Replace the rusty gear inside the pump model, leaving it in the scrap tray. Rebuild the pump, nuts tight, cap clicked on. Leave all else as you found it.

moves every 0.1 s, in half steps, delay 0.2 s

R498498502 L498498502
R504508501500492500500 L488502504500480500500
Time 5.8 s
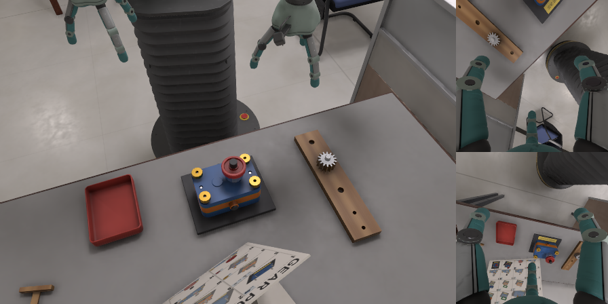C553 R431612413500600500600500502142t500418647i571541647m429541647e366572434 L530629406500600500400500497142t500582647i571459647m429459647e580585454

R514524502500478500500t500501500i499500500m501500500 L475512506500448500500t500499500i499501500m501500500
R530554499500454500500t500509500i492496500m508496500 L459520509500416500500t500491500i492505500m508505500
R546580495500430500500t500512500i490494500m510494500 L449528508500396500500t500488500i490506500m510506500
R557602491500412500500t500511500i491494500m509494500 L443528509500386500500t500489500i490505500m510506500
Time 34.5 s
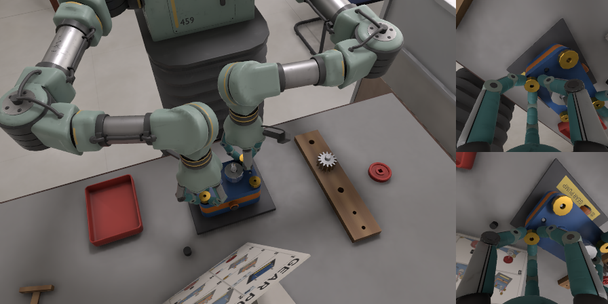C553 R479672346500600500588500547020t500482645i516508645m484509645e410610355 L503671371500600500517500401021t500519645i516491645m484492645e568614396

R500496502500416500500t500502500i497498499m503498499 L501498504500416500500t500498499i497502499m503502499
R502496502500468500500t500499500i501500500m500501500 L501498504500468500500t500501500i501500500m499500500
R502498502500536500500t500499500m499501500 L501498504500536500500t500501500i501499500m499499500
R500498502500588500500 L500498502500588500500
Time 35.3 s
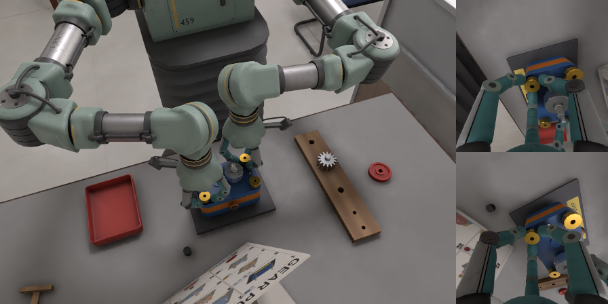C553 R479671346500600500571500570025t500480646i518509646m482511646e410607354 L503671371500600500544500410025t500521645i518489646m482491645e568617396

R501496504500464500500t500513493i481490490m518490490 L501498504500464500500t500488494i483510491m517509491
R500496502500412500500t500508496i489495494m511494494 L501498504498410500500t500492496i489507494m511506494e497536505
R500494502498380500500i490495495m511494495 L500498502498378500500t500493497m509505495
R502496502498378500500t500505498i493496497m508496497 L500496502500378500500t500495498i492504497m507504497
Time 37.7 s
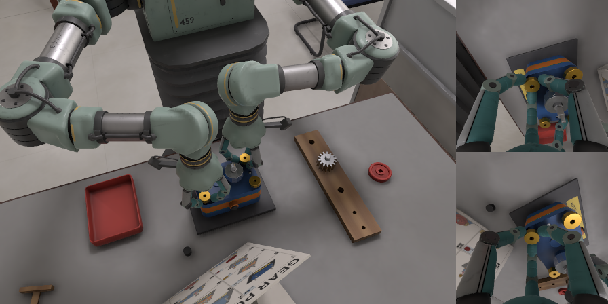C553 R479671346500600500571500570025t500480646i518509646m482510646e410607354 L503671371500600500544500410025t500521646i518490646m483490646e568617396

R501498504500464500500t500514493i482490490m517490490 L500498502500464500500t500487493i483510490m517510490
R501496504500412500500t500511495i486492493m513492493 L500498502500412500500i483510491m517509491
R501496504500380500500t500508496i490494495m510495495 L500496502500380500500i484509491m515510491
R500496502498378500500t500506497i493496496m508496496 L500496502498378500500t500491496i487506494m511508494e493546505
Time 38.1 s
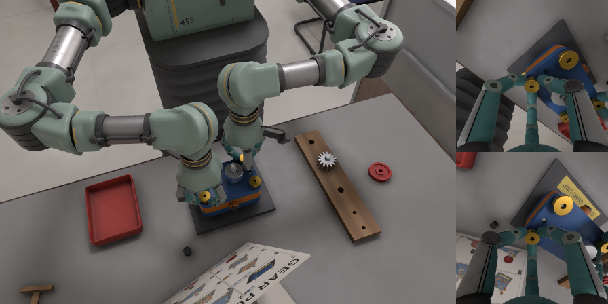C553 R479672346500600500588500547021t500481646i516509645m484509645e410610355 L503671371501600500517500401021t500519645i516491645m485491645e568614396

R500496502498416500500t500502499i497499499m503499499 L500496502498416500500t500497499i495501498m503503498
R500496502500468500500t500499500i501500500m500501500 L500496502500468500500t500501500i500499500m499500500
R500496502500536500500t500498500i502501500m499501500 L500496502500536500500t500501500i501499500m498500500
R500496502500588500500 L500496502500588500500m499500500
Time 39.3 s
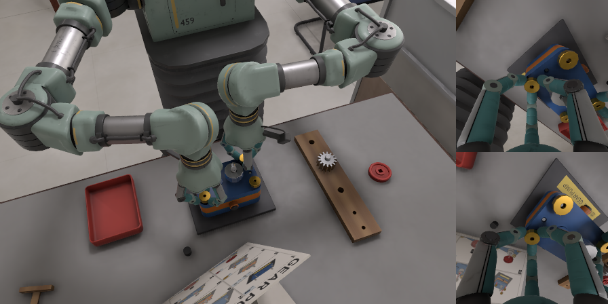C553 R479672346500600500588500547021t500481645i516509645m484508645e410610355 L503671371501600500517500401021t500518645i516491645m485490645e568613396

R500496502500416500500t500509496i490493495m513495494 L500496502498416500500t500490495i485507492m513509493
R500496502500460500500t500511495i488491494m515494493 L500496502500458500500t500488495i483508491m514510492
Rt500512495i487491493m516494492 Lt500491496i486506493m512508494
Ri487490492m516493492 Lt500493497i489505495m509507495
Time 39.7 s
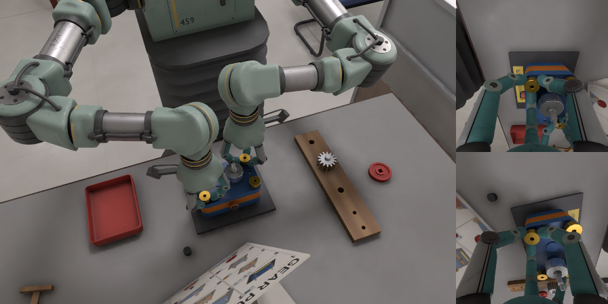C553 R479671346500600500537500593021t500481645i516510645m484508645e410604354 L503671371500600500577500436021t500518645i516492645m485490645e567621397

hold
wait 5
Rt500506497i493495496m508497496 Lt500496499i494502498m505504498
R501496504498508500500t500501500i499500500m501500500 L498496502500508500500t500499500i499500500m501500500
R501496504498546500500t500498500i501501500m499501500 L498496502500548500500t500501500i501499500m499499500
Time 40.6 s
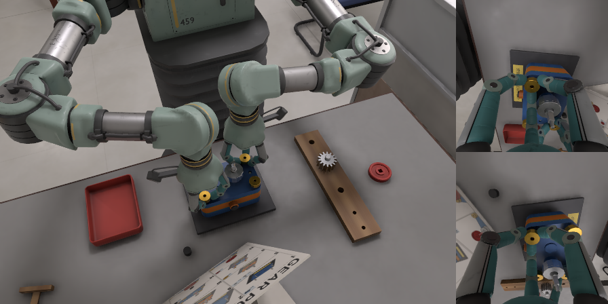C553 R480671346500600500533500594020t500481645i516509645m484508645e410604354 L503671371500600500580500439021t500519645i517491645m485490645e567621397

R501496504500588500500t500499500 L500498502500590500500
R498498502500618500500 L500498502500620500500t500500499
R498498502500620500500i499500500m501500500 L500498502500620500500t500501500i501499500m498499501
R500498502500584500500t500507498i493495497m508496497 L500496502500584500500t500496498i494504497m505504498
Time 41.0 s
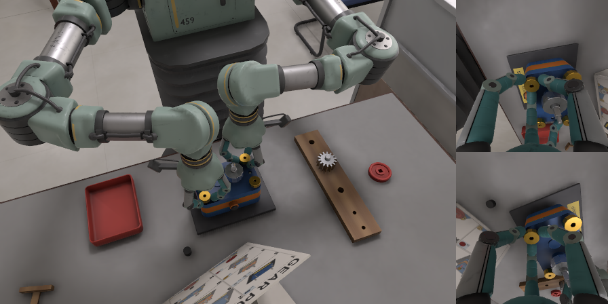C553 R480671346500600500563500577024t500479646i518510645m483509645e410606354 L503671371501600500553500415025t500520646i518490646m483490645e567618396

R500498502500534500500t500512495i486492493m515491492 L500496502500532502500t500490496i486508493m512508494
R500496502500464500500 L500498502500464502500t500486494i481511490m517510491
R500496502500412500500t500508497i490495496m510493495 L500496502500410500500t500492497i488507494m510506495e497538505
R500496502500380500500t500508497 L500496502500380500500t500491496i486508493m511507494
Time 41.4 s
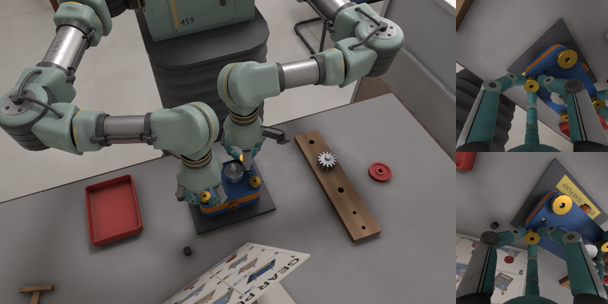C553 R479671346500600500591500542021t500481645i516509645m484510645e410610355 L503671371500600500512500401021t500518645i517490645m485491645e568612396

R500496502500378500500t500506498i493495497m509496497 L500496502500378500500t500493497i489506495m509506495
R500496502500416498500t500502499i498498499m503499499 L500498502500416500500t500497499i496502499m503502499
R500498502500468498500t500499500i501500500m500501500 L500498502500468498500t500501500i500499500m499500500
R500498502500536500500 L498498502500536498500i501499500m499499500
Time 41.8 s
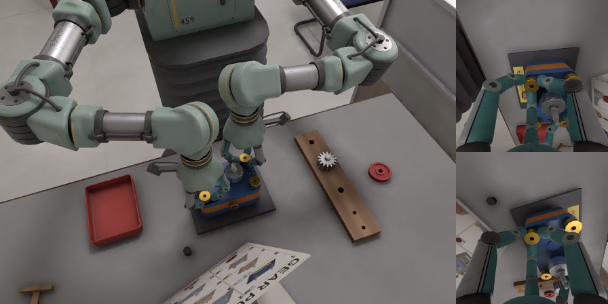C553 R479671346500600500541500591021t500481646i515510645m483509646e410605354 L503671371500600500573500432021t500518645i517491646m485490645e568619397

R500498502500588500500m500500499 L498498502498588500500
R500498502500620500500 L500498502500620500500
R501498504500622500500t500499501i502501501m501499501 L501496504500622500500t500502501i501499500m500501501
R500498502498584500500t500504499i495498499m504497499 L501496504500584500500t500498499i495503498m504503499
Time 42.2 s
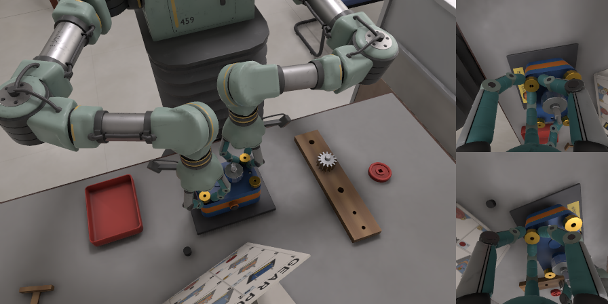C553 R479671346500600500563500577024t500479646i518510645m483510645e410606354 L503671371500600500553500415025t500520645i519489646m484490645e567618396

R500498502500532500500t500509496i488493495m512493495 L501496504500532502500t500492497i487507495m511507495
R500496502500464500500t500514493i482490490m517490490 L502498502500464502500t500486494i482511490m516510490e501524504
R500496502500412500500t500508496i490494495m511493494 L500498502500410500500i483510491
R498496502498380500500m511494494 L500498502500380500500m515509491
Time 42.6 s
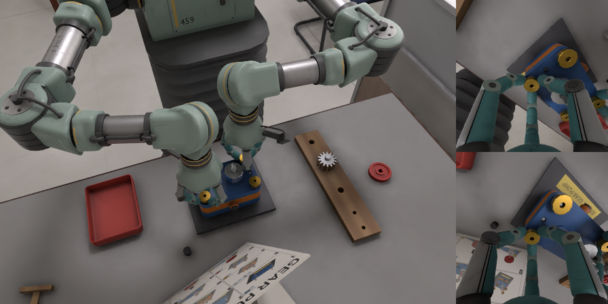C553 R480671346500600500590500543021t500481646i516509645m484509646e410610355 L503671371500600500512500401021t500519645i517490646m485491645e568612396

R498496502498378500500t500506498i493495496m508496496 L500496502500378500500t500492496i488507494m511507494
R500496502500416500500t500502499i497498499m503499499 L500496502500416500500t500497499i496503498m504503498
R500496502500468500500t500499500i501500500m500501500 L500496502500468500500t500501500i501500500m499500500
R500496502500536500500t500499500i501500500m499501500 L500498502500536500500t500501500i501499500
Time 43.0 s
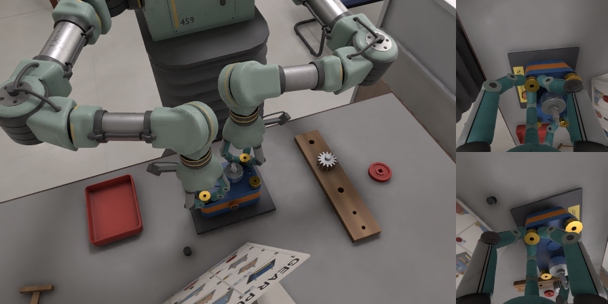C553 R479671346500600500541500591021t500481645i515510645m483509646e410605354 L503671371500600500573500432021t500518645i517490645m485491645e567619397

R500496502500588500500 L500498502500588500500m499500500
R501498504500620500500 L500498502500620500500
R501498504500622500500t500498501i502501501m502499501e506526501 L500496502500622500500i499501500
R501498504500584500500t500503499i495497498m505497498 L501496504498584500500t500494498i492505497m508504497
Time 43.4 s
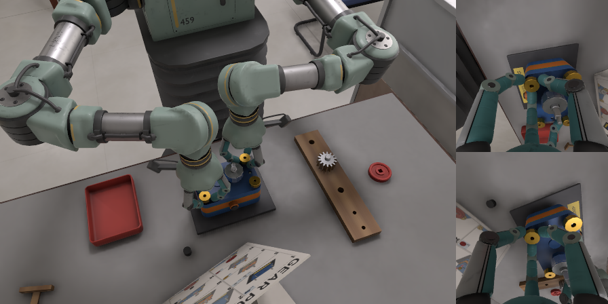C553 R479671346500600500563500577025t500480646i518510646m482510646e410606354 L503671371500600500553500415025t500520646i518489646m484491645e568618396

R500496502500532500500t500509496i488493494m512493494 L503496504498532500500t500489495i485509492m515508492
R500498502500464500500t500514493i482490490m518489489 L502498502500464500500t500490496m514508493e498524502
R498498502500412500500t500508497i490494495m511493494 L502498502500412500500t500493497i491508495m510506495
R500496502498380500500 L500498502500380500500t500492497i490508495m512507494
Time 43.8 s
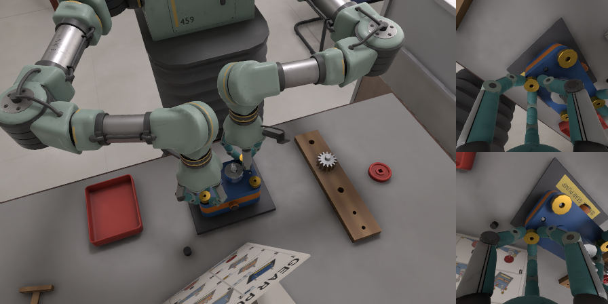C553 R480671346500600500590500543021t500481645i516509645m484510646e410609355 L503671371500600500512500401021t500518645i516489645m485491645e568612396

R500496502498378500500t500505498i494495497m508495496 L500496502500378500500t500493497i491507495m510506495
R500496502500416500500t500502499i498498499m503498499 L500498502500414500500t500498499i497502499m503502499
R500496500500468500500t500499500i501500500m500501500 L502498502500466500500t500501500i500499500m499500500
R500496502500536500500 L501498504500536500500m499500500
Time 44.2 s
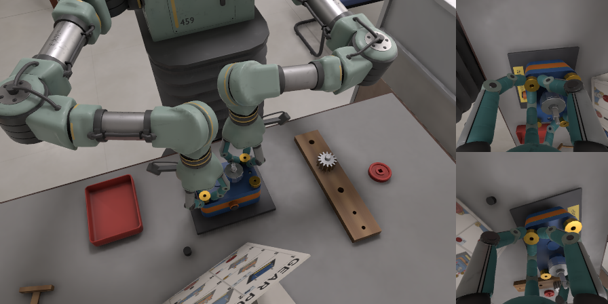C553 R479671346500600500542500591021t500481645i515510645m484509645e410605354 L503671371500600500573500432021t500518645i517490645m485491645e567619396

R500498502500588500500 L501498504500590500500
R500498502500620500500m500499499 L500498502500622500500
R500498502500622502500t500500501i500500501m500498500 L500496502500622500500t500501500i500502500
R500496502500584500500t500505499i494497498m506496498 L500496502500584500500t500495498i493506497m507504497
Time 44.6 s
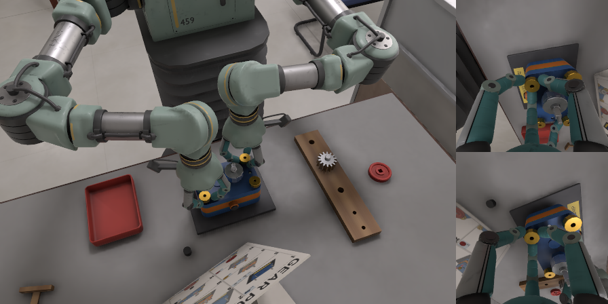C553 R479671346501600500564500577024t500479646i517510645m483511646e410605354 L503671371500600500553500415024t500520645i517488646m483491645e567618396

R500498502500532500500t500509496i487493494m513492494 L501496504500532500500t500490496i486510493m515508493
R500498502500464500500t500511495i485492492m515491492 L502498502498462500500t500490496
R500498502500412500500t500507496i489494494m510492494 L502498502498410500500t500489496i486510492m516508492e497538505
R500496502498380500500t500506497 L502498500500380500500t500489495i485510491m516508491
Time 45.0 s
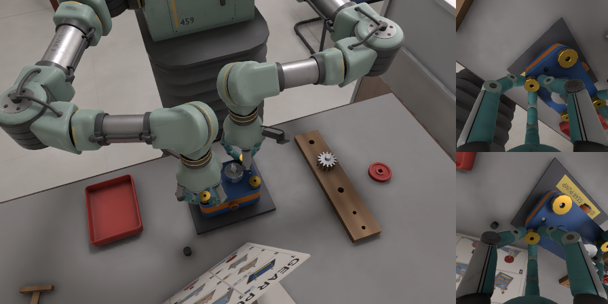C553 R479671346500600500591500543021t500482645i516509646m485510645e410609355 L503671371501600500511500401021t500519645i515489645m484492645e568612396

R500496502498378500500t500505498i493495496m508495496 L502498502500378500500t500492497i488507494m512507494
R500496502500416500500t500502500i498498499m503499499 L502498502500416500500t500497499i496503498m504503498
R500496502500468500500t500499500i501500500m500501500 L500498502500468500500t500501500i501500500m499500500
R500496502500536500500t500499500i501501500m499501500 L500498502500536500500t500502500i501500500
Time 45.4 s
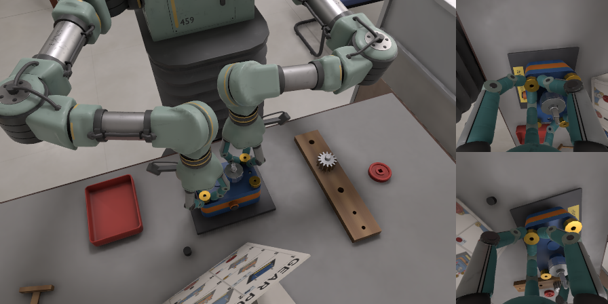C553 R479671346500600500542500591021t500481645i515510645m484509645e410605354 L503671371500600500573500432020t500518645i516490645m485491645e567619396

R500498502500588500500 L501498504500588500500
R500498502500620500500 L501498504500620500500
R500498502500622500500t500498501i499498501m498500501 L500496502500622500500i499502500m501500500
R501498504500584500500t500503499i496496498m505497498 L500496502500584500500t500494498i492506496m508504496
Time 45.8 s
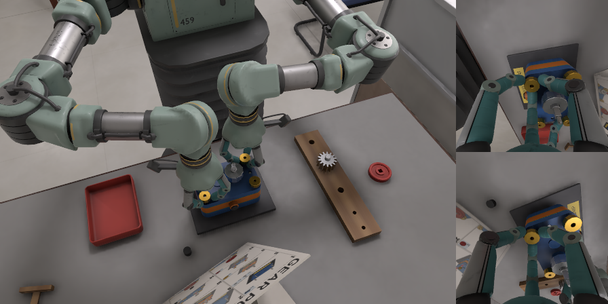C553 R479671346500600500564500577025t500480646i517511646m483511646e410605354 L503671371501600500553500415025t500521645i517488646m483491645e567618396

R501498504500532500500t500509496i488493494m512493494 L500496502500532502500t500489495i485510492m515508492
R500498502500464500500t500514494i482490490m518489490 L502498502500464502500t500488495i483511490m518509490e501524504
R500496502500410500500t500510496i486493493m514491493 L502496502500410500500t500494498i490508495m511504495
R500496502500380500500t500507497i490494495m511494495 L502496502500380500500
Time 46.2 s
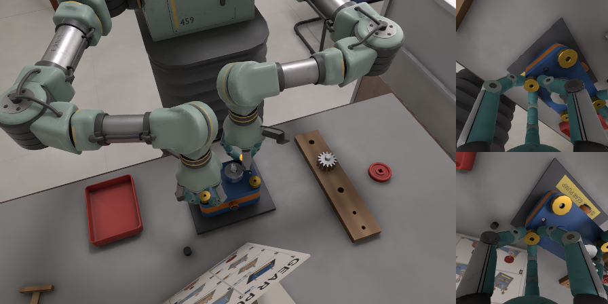C553 R479671346500600500591500542021t500482645i516509645m484510645e410609355 L503671371500600500512500401021t500518644i516489645m484493645e568612396

R500496502498378500500t500505498i492496496m508496496 L500496502498378500500t500496498i492505496m508503496
R502496502498416500500t500502499i497498499m503498499 L503498504498416500500t500498499i496501499m503502499
R502496502500468500500t500499500i501500500m500500499 L501498504500468500500t500500499i500499500m499500500
R502496502500536500500t500499500i501500500m499500500 L501498504500536500500
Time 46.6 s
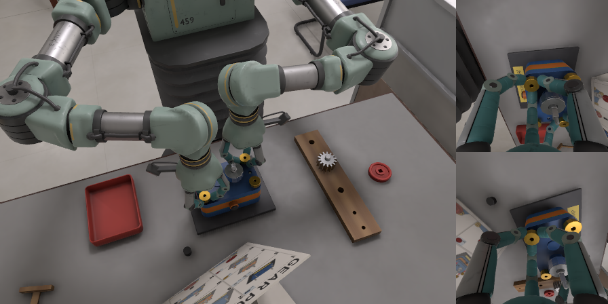C553 R479671346500600500541500591021t500482645i516509645m483509645e410605354 L503671371500600500573500432021t500519645i517490646m485492645e568619397

R500496502500588500500 L500498502500588500500
R501498504500620500500 L500496502500620500500t500499500
R499498504500622500500t500499501 L500496502500622500500t500503502i499502500m501498501
R501498504500584500500t500504499i493497498m506497498 L500496502500584500500t500498500i493506497m507502498
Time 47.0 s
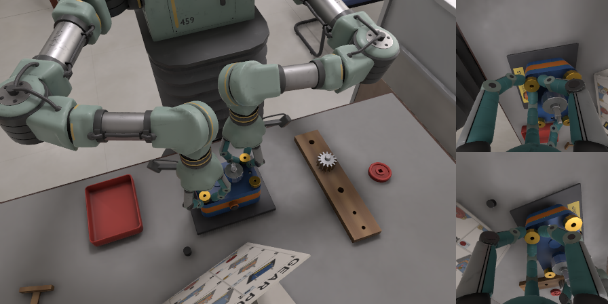C553 R480671346500600500563500577024t500480645i518510646m482510646e410605354 L503671371500600500553500415024t500520644i517488646m482492645e568618396

R500496502500532500500t500510496i487493494m513493494 L501498504500532500500t500492497i487509493m513506494
R500498502500464500500t500511495i485492493m514492493 L500498502500464500500t500487494i482511490m517509490e498522502
R500498502500412500500t500507497i489495495m511494495 L502498502500410500500t500492496i486509492m514506492
R500496502500380500500 L502496502500380500500t500495498i489506495m510504495
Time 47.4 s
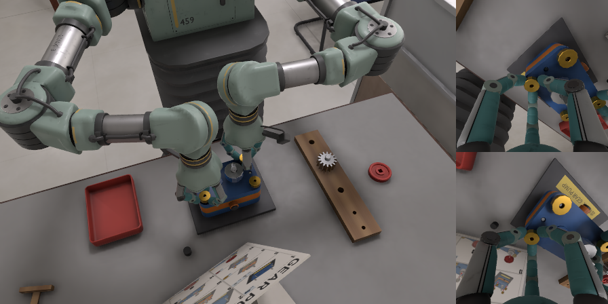C553 R479671346500600500590500543021t500482645i516508645m484509645e410609355 L503671371500600500512500401021t500519645i516490646m484493645e568612396

R502496502498378500500 L502496502500378500500t500494498i488507494m511505495
R502496502498416500500t500508496i488493493m513494493 L500496502500416500500t500492496i486508492m513506493
R502496502500460500500t500510495i486492492m515493492 Lt500491495i484509491m515507492
R502496502500490500500t500511495i484491491m516492491 L501496504498490500500t500492496i485508492m513506493
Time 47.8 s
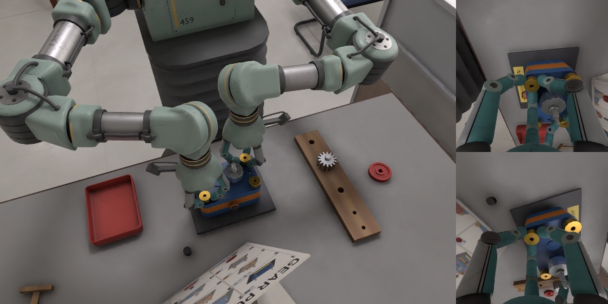C553 R479671346500600500541500591021t500482645i516509645m483509645e410605354 L503671371500600500573500432021t500519645i516491646m485492645e568619397

Lt500494498i487506494m510505495
Lt500492497i485507493m512506494
Rt500508497i488494494m512494494 Lt500493497i488506494m510505495
Rt500503499i496498498m504498498 Lt500497498i496502498m504502498
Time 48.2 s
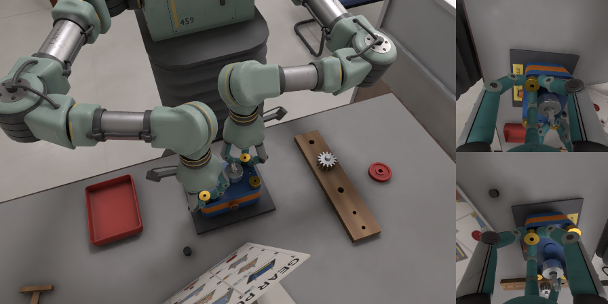C553 R479671346500600500532500595020t500482645i516508645m484509645e410604354 L503671371500600500579500439020t500519645i516491645m485492645e567620397

R502496502500508500500t500499500i501500500m499500500 L502496502500508500500t500501500i501500500m500499500
R502496502500546500500t500499500i501501500m499501500 L502498502500546500500m499499500
R500498502500590500500 L502498502500590500500
R501498504500620500500 L501498504500620500500
